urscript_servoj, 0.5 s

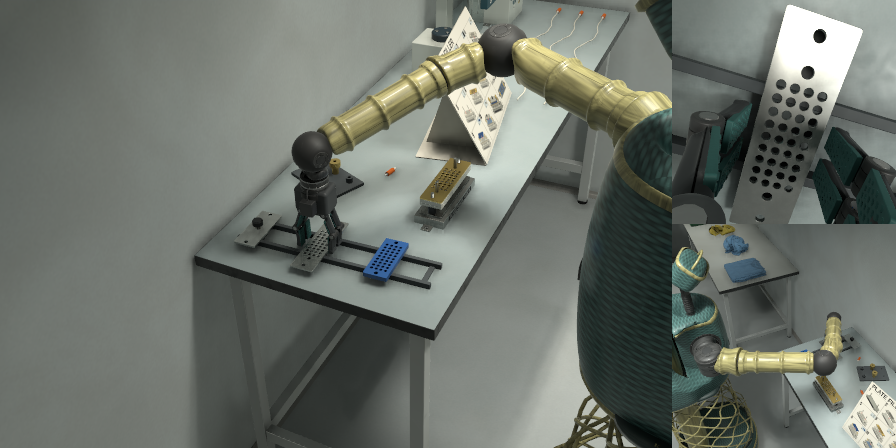R joints 95 34 72 92 -86 -75 -36, 806 -117 32, 0 0 -100, -100 -5 0, 66. Torso joints 611. Base. Camera 13 1145 1140, 41 -70 -58, -88 -47 -5
servoj([1.6620, 0.5938, 1.2543, 1.6025, -1.5027, -1.3045, -0.6311])
rq_move(105)
set_torso([0.611])
set_base([0.000, 0.000, 0.0000])

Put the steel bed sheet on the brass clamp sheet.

servoj([1.6607, 0.5938, 1.2528, 1.6011, -1.5030, -1.3023, -0.6327])
rq_move(148)
set_base([0.000, 0.000, -0.0003])
